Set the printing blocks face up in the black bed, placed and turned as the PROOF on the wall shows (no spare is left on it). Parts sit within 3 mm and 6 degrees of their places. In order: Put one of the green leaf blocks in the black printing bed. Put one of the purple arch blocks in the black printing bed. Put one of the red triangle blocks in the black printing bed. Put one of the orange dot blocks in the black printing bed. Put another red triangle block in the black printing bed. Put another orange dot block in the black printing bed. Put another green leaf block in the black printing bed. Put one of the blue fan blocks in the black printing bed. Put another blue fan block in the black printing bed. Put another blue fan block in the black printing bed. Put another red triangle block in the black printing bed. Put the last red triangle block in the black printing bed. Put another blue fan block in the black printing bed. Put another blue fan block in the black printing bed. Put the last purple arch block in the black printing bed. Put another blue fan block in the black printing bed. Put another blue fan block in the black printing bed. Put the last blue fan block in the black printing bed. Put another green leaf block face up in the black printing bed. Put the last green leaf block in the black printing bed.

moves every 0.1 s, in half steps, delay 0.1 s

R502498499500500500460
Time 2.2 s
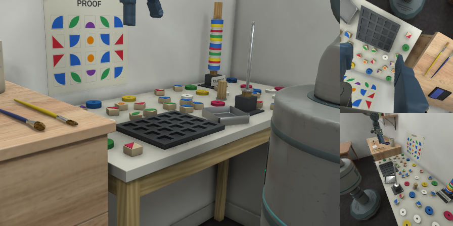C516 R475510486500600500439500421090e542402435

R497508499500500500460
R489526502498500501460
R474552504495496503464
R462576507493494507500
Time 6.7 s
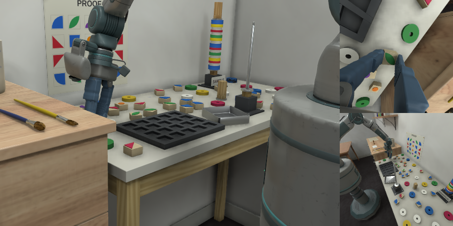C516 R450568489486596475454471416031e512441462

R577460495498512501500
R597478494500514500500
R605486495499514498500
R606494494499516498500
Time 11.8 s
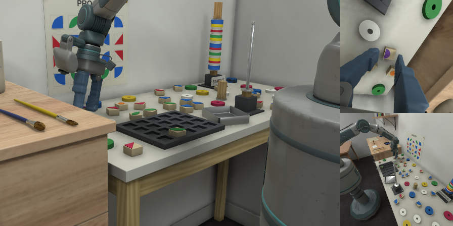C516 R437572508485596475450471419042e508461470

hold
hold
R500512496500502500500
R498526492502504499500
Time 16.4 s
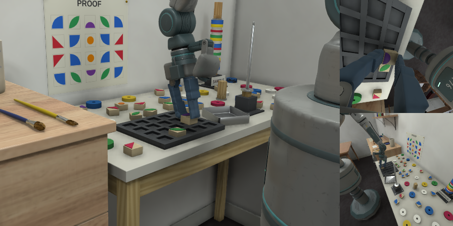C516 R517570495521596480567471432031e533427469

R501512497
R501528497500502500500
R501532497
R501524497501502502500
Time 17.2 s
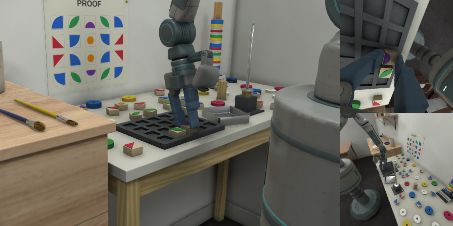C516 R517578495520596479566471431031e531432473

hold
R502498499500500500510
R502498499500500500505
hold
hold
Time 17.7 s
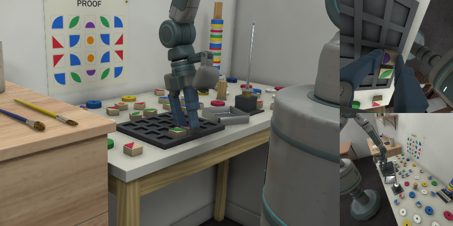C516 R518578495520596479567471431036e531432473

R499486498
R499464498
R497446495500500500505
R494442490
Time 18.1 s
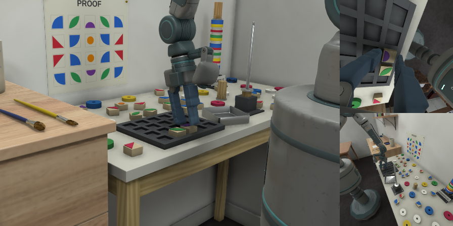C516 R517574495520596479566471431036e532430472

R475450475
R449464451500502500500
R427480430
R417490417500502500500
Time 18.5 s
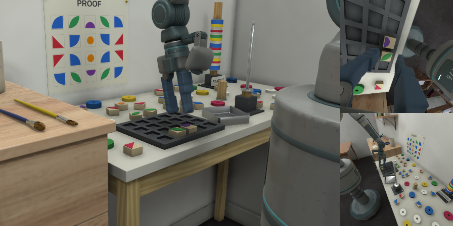C516 R508565486520596479566471430041e529423462

R416496416500502500500
R416500416
R417508417498504501500
R420516422
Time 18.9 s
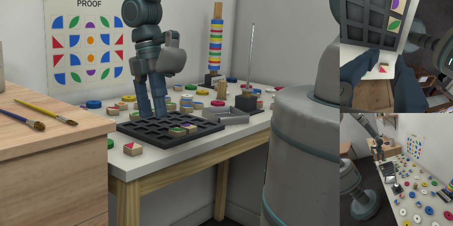C516 R491565470520596479565471429041e519424452

R435528436
R460538461
R484534482
R497518495
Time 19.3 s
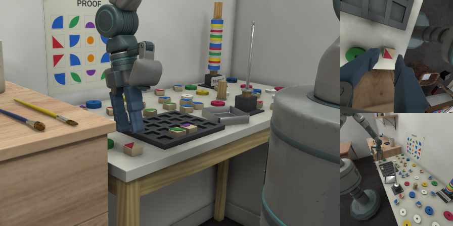C516 R481571461520596479564471429041e512429448

hold
hold
R505512497
R509524495
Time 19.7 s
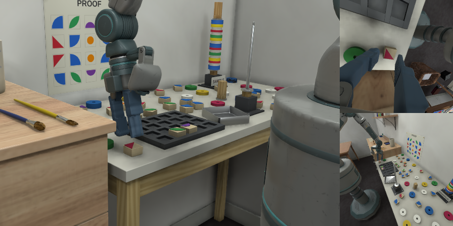C516 R481573460519596479564471429041e511430448

R509530492
R507526493
R507518496
R505510497
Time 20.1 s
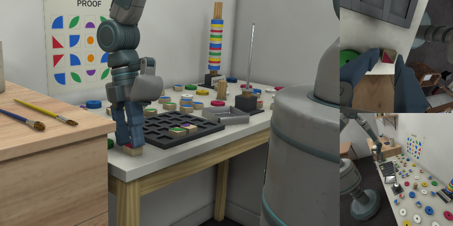C516 R482579459519596478564471429041e509434449

hold
hold
hold
R500496500500500500460
R500498500500500500460
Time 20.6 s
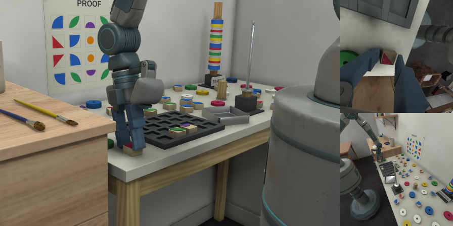C516 R482580459519596478564471429041e508435449

R503498501500500500460
R503498501500500500490
R502498499500500500490
R502498499500500500490
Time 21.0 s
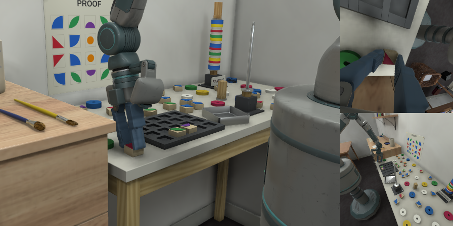C516 R482580459519596478564471429031e508435450

R502488499
R502470499
R504446502
R507426507
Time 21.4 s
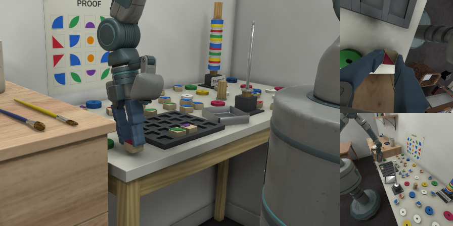C516 R482574459519596478564471429031e510431448

R511430526500498500500
R518452545
R527478570500496500500
R535492589
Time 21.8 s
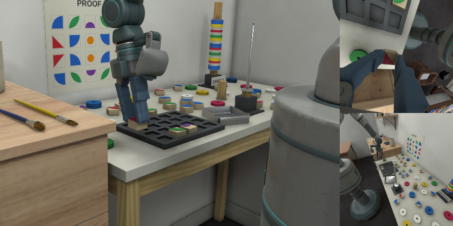C516 R485564468519596479566471430031e517425450

R537500592502496499500
R535508584502496499500
R526520562
R515532536
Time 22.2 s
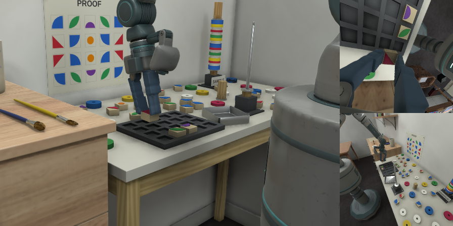C516 R492566485520596479567471432031e521428460

R507530515
hold
R502500499
hold
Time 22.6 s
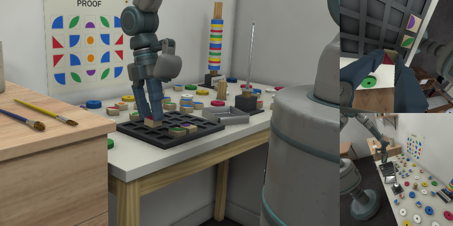C516 R493570487520596480567471432031e520431462

hold
R499514498
R498528497500502500500
R500532496
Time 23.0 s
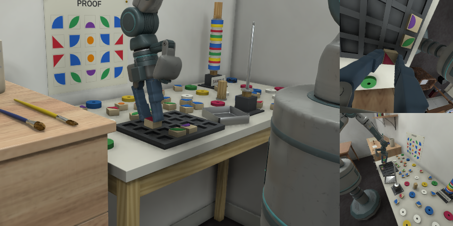C516 R493572487520596479567471432031e520432462

R501524497
R502516499
R502512499
hold
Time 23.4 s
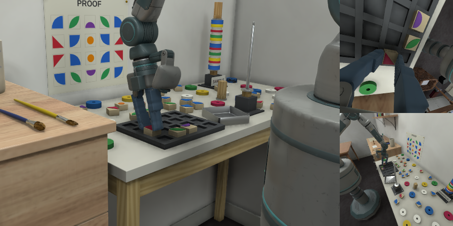C516 R493577486520596479566471431031e518436464

hold
hold
R500500500500500500510
R500500500500500500506
hold
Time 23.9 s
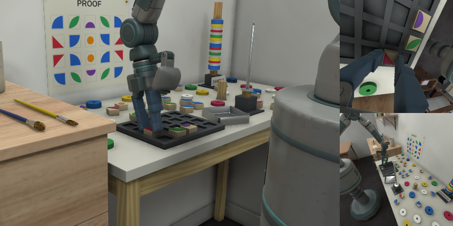C516 R493578487520596479566471431041e517437465

hold
R499498498
hold
R500486500
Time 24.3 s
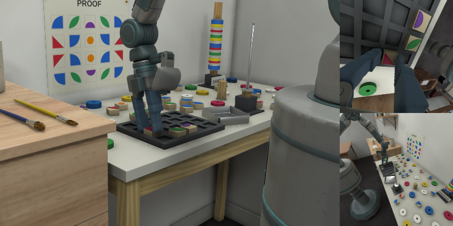C516 R493578486520596479566471431037e517437465

R500466500
R501448502501500502505
R499444505
R489450528501502502500
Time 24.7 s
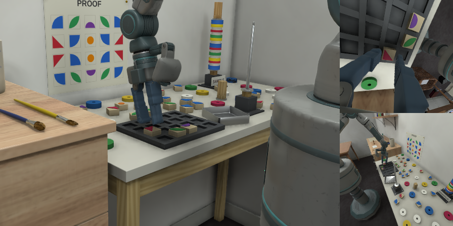C516 R492571487520596480567472431038e519433463

R475466560504504502500
R464480587506504506500
R459490602510506508500
R458494608511506510500
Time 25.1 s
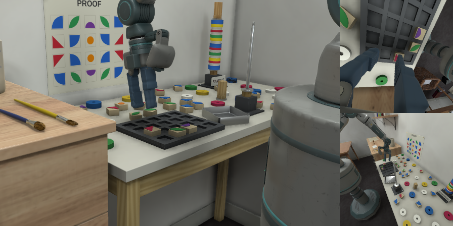C516 R486565503516597483565477428042e522434467

R458498608511506510500
R455500607512508509500
R455504607512508509500
R455508607513506511500
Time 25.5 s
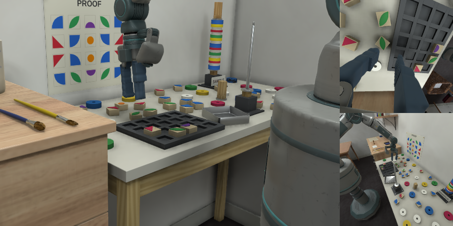C516 R477565526509599489563486423042e521445475

R457510606513506511500
R457514606513508511500
R458522603512508509500
R465532585511506507500
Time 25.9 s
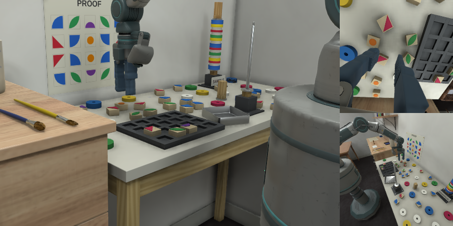C516 R469567545503600496560494420042e520457481

R475538555509504506500
R488530526
R495514508504500502500
hold
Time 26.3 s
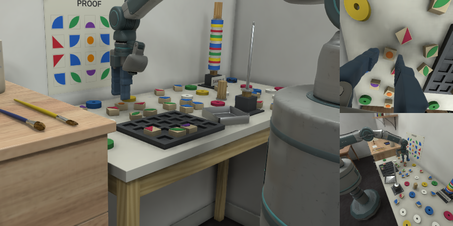C516 R465574556500600499558499418042e519475486

hold
hold
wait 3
R501496495
hold
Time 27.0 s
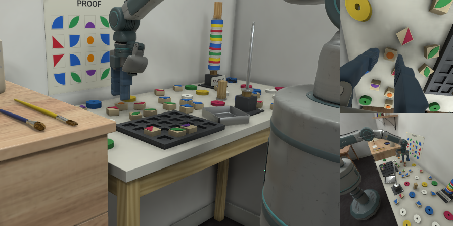C516 R465574556500600500558500419042e519475486

hold
hold
R500512496
R500526496
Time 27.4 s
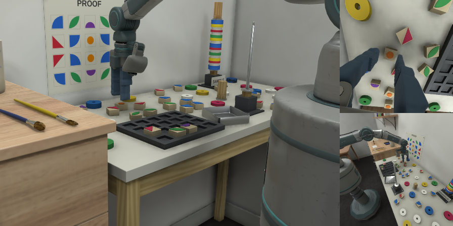C516 R465574556500600500558500419042e519474485

R501534495
R501526497
R502518496
R501508497
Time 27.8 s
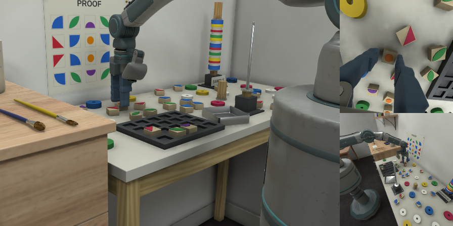C516 R464580556500600500558500419042e518479486

hold
hold
R502496496
R502496496500500500460
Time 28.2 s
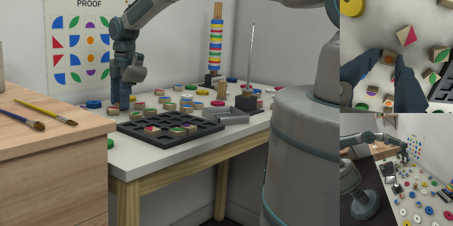C516 R464582556500600500558500419042e518480486

R502496496500500500460
R501498497500500500460
R501498497500500500462
hold
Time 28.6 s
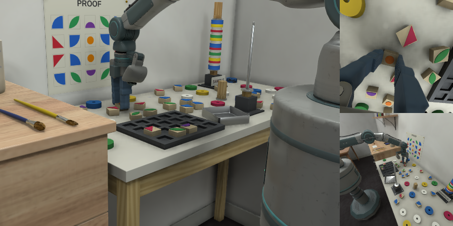C516 R464582556500600500558500419032e518481486

hold
R502488496
R502468496
R505444492
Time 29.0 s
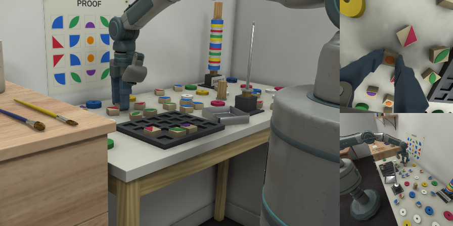C516 R464581556500600500558500419031e518480486

R509428485
R523430469500498500500
R540446447500494500500
R559466429500492500500
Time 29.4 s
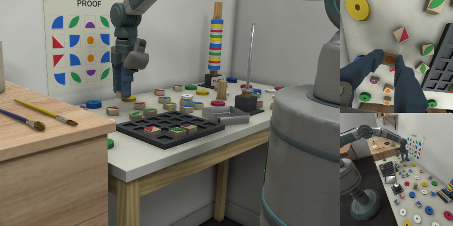C516 R466569553500600500558501419031e520466484

R567480417500492500500
R570490415499492498500
R571496412499492498500
R571500412499492498500
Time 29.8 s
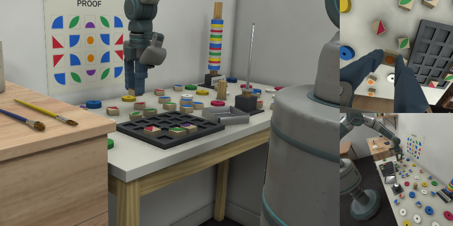C516 R481565536499600501564502423031e527439475

R571500412499492498500
R568506416497490499500
R566514420497492499500
R554524434499494498500
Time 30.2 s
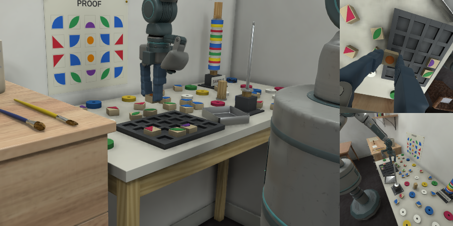C516 R495566519499600501568501427031e532428470

R533532459499496498500
R515528479
R505514492
hold
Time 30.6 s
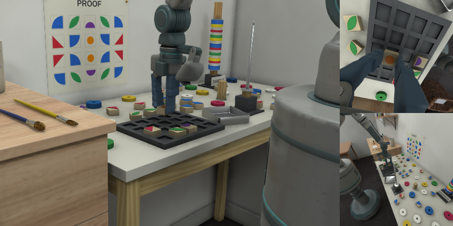C516 R501572511500600500570500429031e532428470

hold
hold
hold
R502514499
R502528499
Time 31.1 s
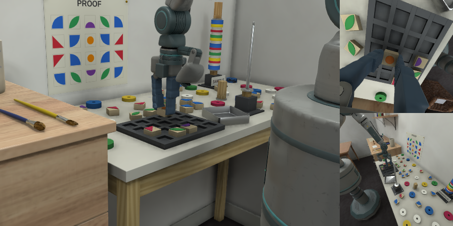C516 R501572511500600500570500429031e532428470

R502532499
R499524498
R501516497
R501510497
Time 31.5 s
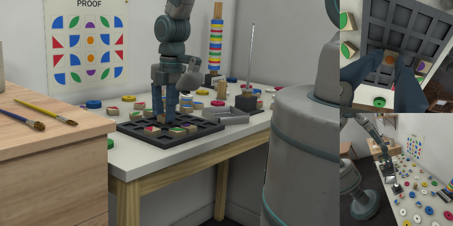C516 R501578512500600500570500429031e530433473

R501506497
hold
hold
R501498497500500500510
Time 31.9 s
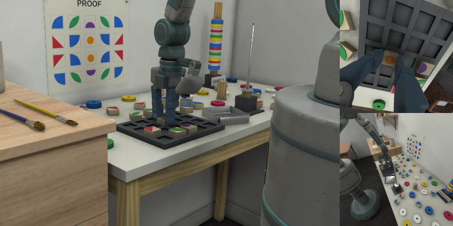C516 R501580512500600500570500429031e530434473

R501498497500500500505
hold
hold
hold
